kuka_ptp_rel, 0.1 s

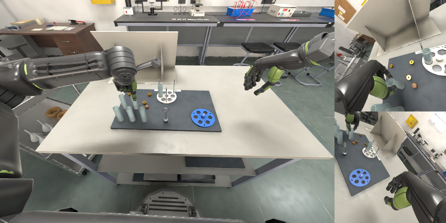R joints 85 69 -52 113 93 -86 14, 438 -278 1029, 1 0 -100, 86 51 0, 16, tips 15 31 124, 22 62 125, 4 62 125, -13 62 121, -28 65 109. L joints 102 40 -91 114 64 -100 99, 489 169 938, 0 0 -100, -88 -48 0, 9, tips 15 -30 124, 16 -64 125, 7 -44 69, -9 -40 62, -21 -40 56. Torso joints 308. Base. Head 2 48. Camera 101 2 1275, 67 3 -74, 4 -100 0

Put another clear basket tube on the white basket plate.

R: GRIP(16.1)
L: GRIP(0.0)
L: SET_index({index_x -0.1, index_y 1.0, index_z 0.2})
L: SET_middle({middle_x 0.0, middle_y -0.1, middle_z -1.8})
L: SET_ring({ring_x -1.0, ring_y 0.0, ring_z -1.6})
L: SET_little({little_x 0.1, little_y 0.0, little_z -0.9})
